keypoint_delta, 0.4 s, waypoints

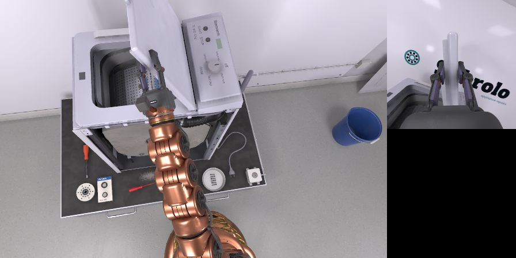R -71 554 378, -26 -28 92, 90 -40 14, 26. Camera 2045, 7 94 34, 100 -8 0

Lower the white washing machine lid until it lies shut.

R423552486477537495482491497
